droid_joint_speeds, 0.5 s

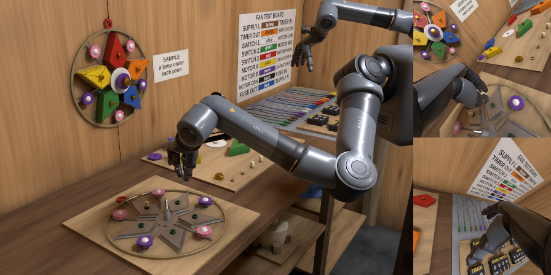R joints 97 38 -68 80 -112 83 -118, 604 53 283, 0 0 -100, 100 0 0, 96, tips 17 -13 122, 29 106 123, 6 107 125, -18 107 121. L joints -45 29 71 113 87 -80 -38, 153 660 112, 12 1 -99, -99 -11 -12, 4, tips 17 -35 124, 24 -56 125, 6 -57 124, -13 -42 57. Torso joints 614. Base. Camera -774 894 586, 89 -28 -36, -30 -95 0

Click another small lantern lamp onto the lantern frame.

[0.00, 0.00, 0.00, 0.00, 0.00, 0.00, 0.00, 0.00, 0.000, 0.000, 0.000, 0.000, 0.000, 0.000, 0.000, 0.000, 0.000, 0.000, 0.000, 0.000, 0.07, 0.24, 0.10, -0.67, -0.18, 0.17, 0.00, 1.00, 0.000, 0.000, 0.000, 0.000, 0.000, 0.000, 0.000, 0.000, 0.000, 0.000, 0.000, 0.000, 0.000, 0.000, 0.000, 0.000]
